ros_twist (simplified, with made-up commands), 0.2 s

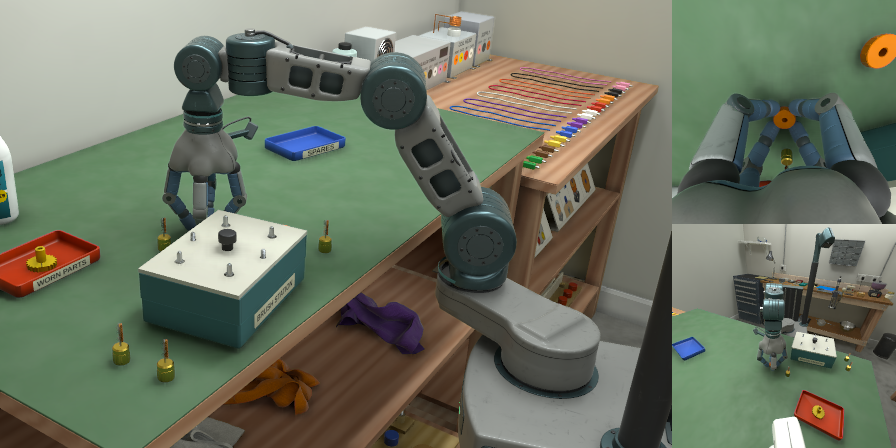R 627 -21 1079, 0 0 -100, -27 96 0, 25, tips 0 -21 158, 22 0 158, 0 23 158, -23 0 158. Base. Camera 151 1064 1653, 21 -87 -44, -97 -26 5

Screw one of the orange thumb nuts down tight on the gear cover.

twist: {linear: {x: 0.000, y: 0.000, z: 0.000}, angular: {x: 0.00, y: 0.00, z: 0.00}}
gripper: {position: 0.008}
thumb: {thumb_x: 0.000, thumb_y: 0.039, thumb_z: -0.026}
index: {index_x: -0.080, index_y: 0.000, index_z: -0.040}
middle: {middle_x: 0.000, middle_y: -0.072, middle_z: -0.040}
ring: {ring_x: 0.083, ring_y: 0.000, ring_z: -0.042}
cmd_vel: {linear: {x: 0.000, y: 0.000}, angular: {z: 0.00}}
